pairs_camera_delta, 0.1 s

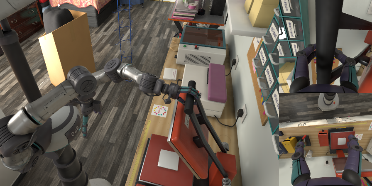R -153 94 664, 0 75 67, 26 -64 72, 83, tips 0 -50 96, 8 49 97, -8 49 97. L 190 21 707, 92 33 -20, -10 71 70, 22, tips 0 18 96, 8 -16 97, -8 -15 97. Camera 1817, 0 -75 -67

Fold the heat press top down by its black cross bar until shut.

R: position x=+0 y=+0 z=+0 | L: position x=+0 y=+0 z=+0 rotation rx=+0.0 ry=+0.0 rz=-0.1 grip=-10 thumb thumb_x=+0 thumb_y=-6 thumb_z=+0 index index_x=+0 index_y=+5 index_z=+0 middle middle_x=+0 middle_y=+5 middle_z=+0
